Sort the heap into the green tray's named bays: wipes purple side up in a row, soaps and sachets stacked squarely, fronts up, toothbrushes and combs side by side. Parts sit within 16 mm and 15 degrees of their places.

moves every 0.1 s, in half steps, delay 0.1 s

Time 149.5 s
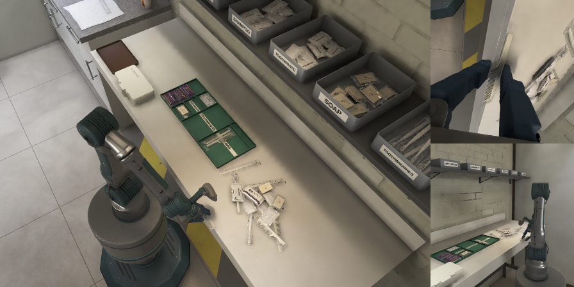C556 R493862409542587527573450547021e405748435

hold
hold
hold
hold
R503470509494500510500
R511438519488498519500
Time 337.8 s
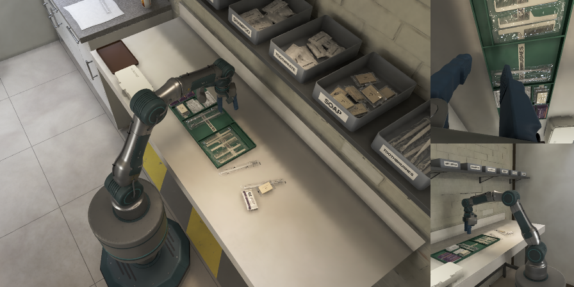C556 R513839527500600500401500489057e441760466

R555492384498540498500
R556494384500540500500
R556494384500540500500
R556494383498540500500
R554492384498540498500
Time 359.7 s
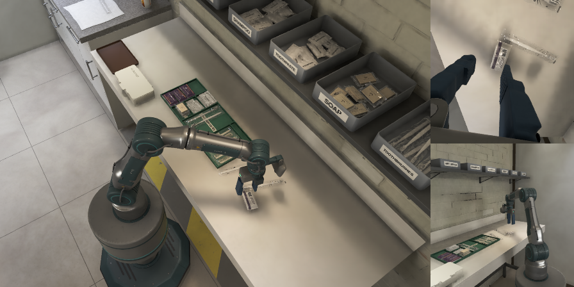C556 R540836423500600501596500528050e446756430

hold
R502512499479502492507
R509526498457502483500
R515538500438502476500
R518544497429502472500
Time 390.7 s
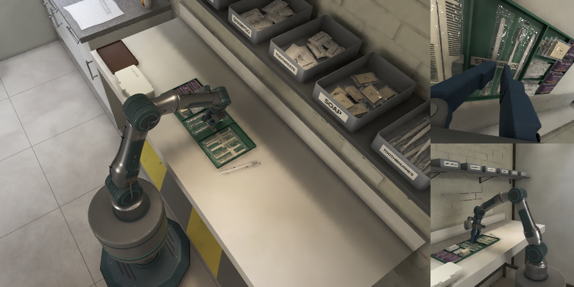C556 R496852526481594530450465579014e436755456

R504448491456500472500
R504460493463502476500
R503476495478502486500
hold
hold
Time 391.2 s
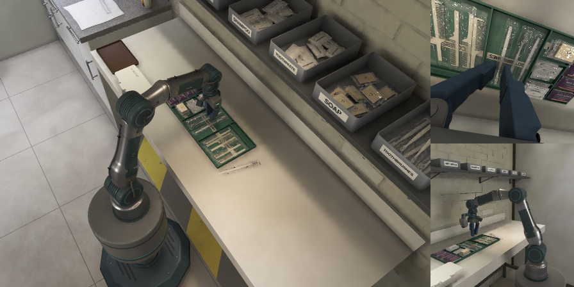C556 R498840524500600500447500585014e431754459

hold
hold
hold
R497500498
hold
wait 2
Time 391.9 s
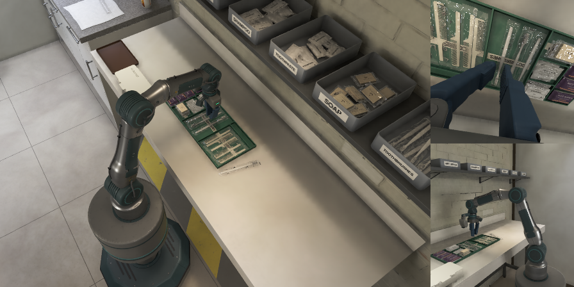C556 R498841524500600500447500585014e431754459

R512496470500502500531
R528494442500504500500
R542490415500508500500
R548490403500510500500
R551490395500512500500
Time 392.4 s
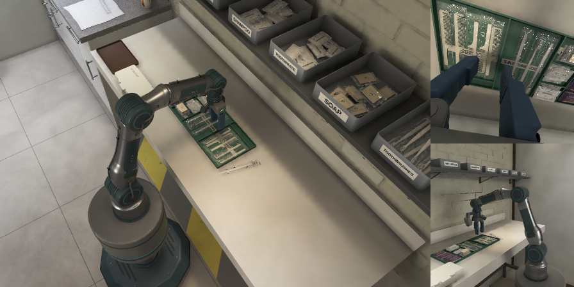C556 R504840511500600500450500587045e431753455

R551490393500512500500
R553488394498510499500
R554490395498510499500
R554490395498510499500
R552490394498512499500
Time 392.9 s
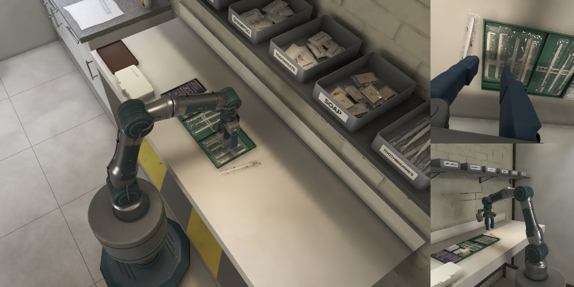C556 R518838484499600501459499591045e433752447

R551490396498512499500
R549490399497510497500
R541492417497508497500
R529494438498506499500
R516496467
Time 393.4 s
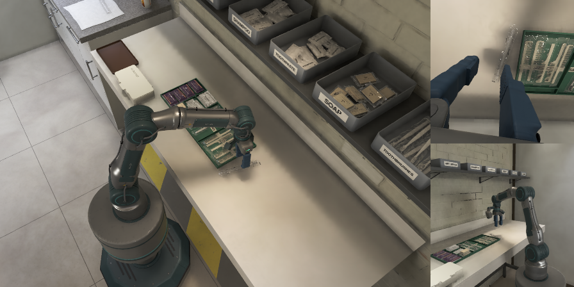C556 R530836460500600501467499594045e438753441

hold
R498496499
hold
hold
hold
R497496503
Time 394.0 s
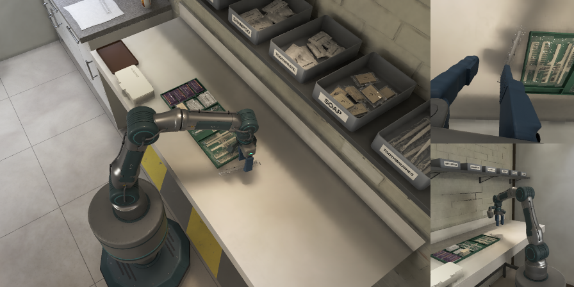C556 R532836457500600500468500595045e440754440

hold
R497496503
hold
hold
hold
R492526516504500501497
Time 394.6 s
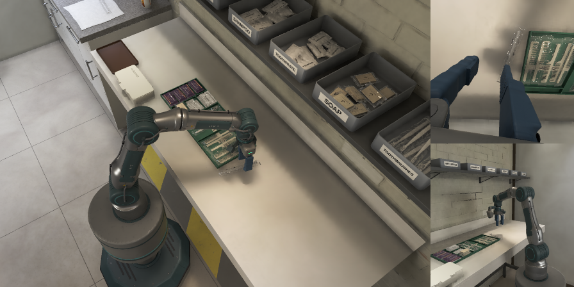C556 R532835457500600500468500595045e439754440

R488554534506502502500
R484576547509502503500
R482578547510500501500
R485568531508500501500
R492554516
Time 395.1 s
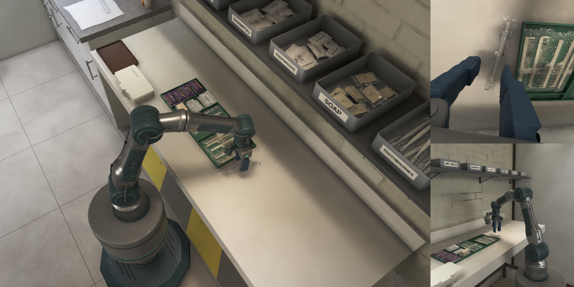C556 R529852466498600506468493595042e442755442

R496546505
R497542501
R497526501
hold
hold
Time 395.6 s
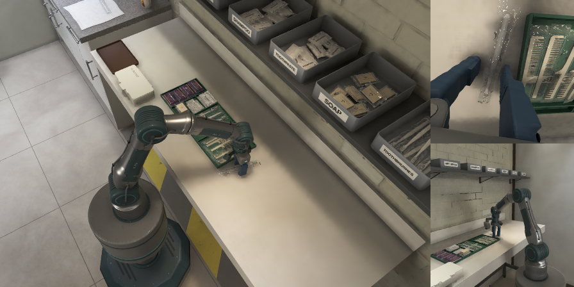C556 R528862468498600508469492595042e446756443

R498500499502500501492
R501500492504504501500
R511500466504518501500
R520500439502536501500
R524500415500542500500
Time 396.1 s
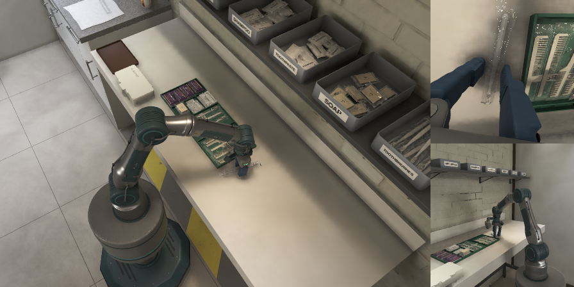C556 R530862464498599510477490597034e446756442

R519500406500542500500
R514500401498544498500
R506500404498548498500
R498500408498554500500
R490500413500558500500
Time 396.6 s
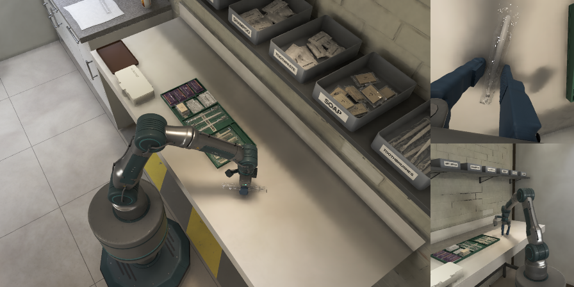C556 R534862440502599510518490598033e447756434

R485500421500560500500
R480500433497562499500
R474500442497562499500
R466500446499560498500
R453500445500552500500
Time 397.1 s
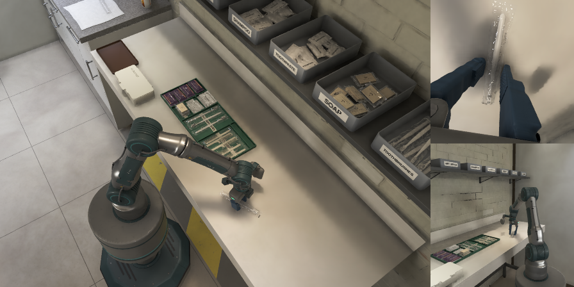C556 R530862421507599508567490573033e442754429

R437500444500544500500
R425500443498526499500
R419500448
R423500453
R435500461
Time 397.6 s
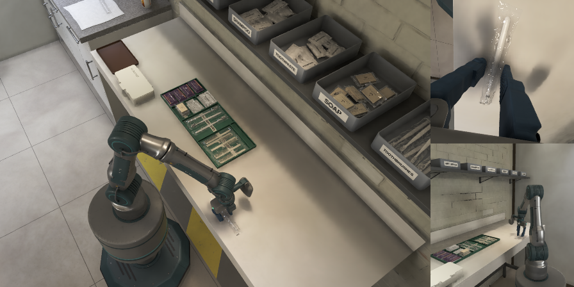C556 R514862407509599505584489553032e429751427

R460502477
R485502493499500502500
hold
hold
R480500490
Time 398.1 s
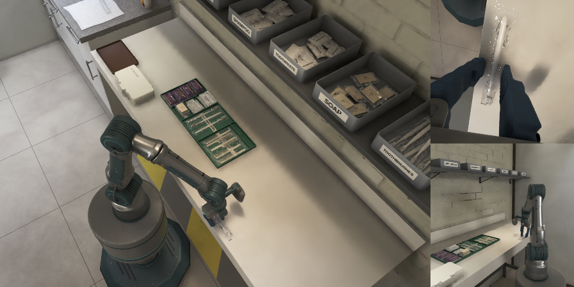C556 R507862403508600505584490553033e424749427

R465500480501498498500
R470500483507498485500
R487500494515498474500
R494500498521500468500
R496500500522500466500
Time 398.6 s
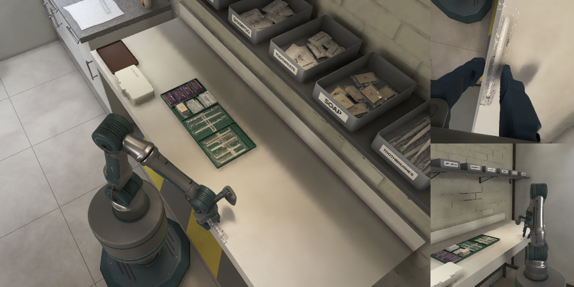C556 R502862400521597513582475552034e418748428

R498500499519500467500
R498500499517500470500
R501500498509500482500
R500500500502500494487
hold
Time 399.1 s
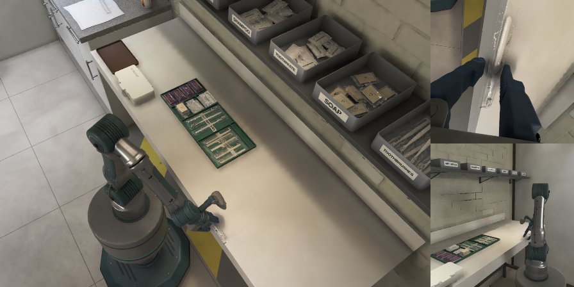C556 R502862400542586527573450546034e414748428

hold
hold
R500500500
R493500496
R487500491
